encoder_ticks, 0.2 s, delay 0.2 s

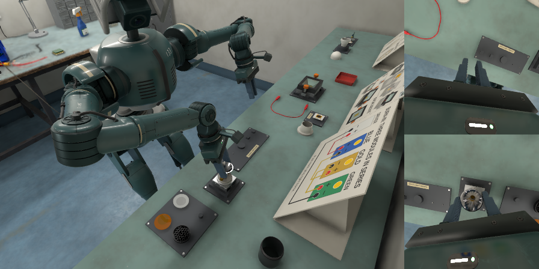R joints 106 32 -109 115 -100 65 64, 451 -67 98, 31 13 -94, 37 -93 0, 48. L joints 92 76 -78 141 -98 93 72, 353 272 158, 34 5 -94, 14 -99 0, 18. Torso joints 325. Base. Camera 714 -489 671, -48 58 -66, 79 62 -3
3254,2408,805,3353,914,2789,2774,48,3092,2910,1161,3652,932,3102,2867,18,325,0,0,2048

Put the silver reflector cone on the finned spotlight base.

3246,2407,800,3353,901,2784,2780,46,3092,2910,1161,3652,932,3102,2867,18,325,0,0,2048
